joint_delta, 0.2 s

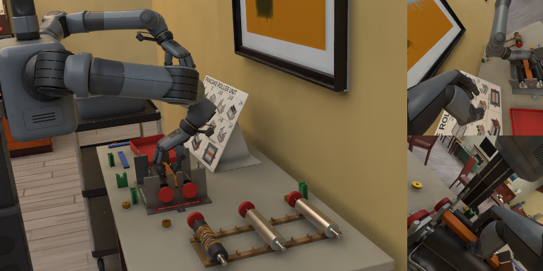R joints 74 31 -87 88 125 -82 -116, 403 5 76, -12 12 -99, -99 7 13, 20, tips 17 28 123, 25 67 125, 6 63 123, -14 59 120. L joints 68 94 -61 111 120 -56 -30, 551 269 315, 0 -1 -100, -52 85 0, 29, tips 17 -24 123, 26 -70 124, 6 -70 125, -15 -70 121. Torso joints 766. Base. Camera -25 -1446 666, 34 89 -31, 92 -38 -8

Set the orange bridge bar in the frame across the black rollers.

R512514509522505495517505t500497500i500503500m500504500r500504500 L446512516489596445274501t500501500i500500500m500501500r500500500
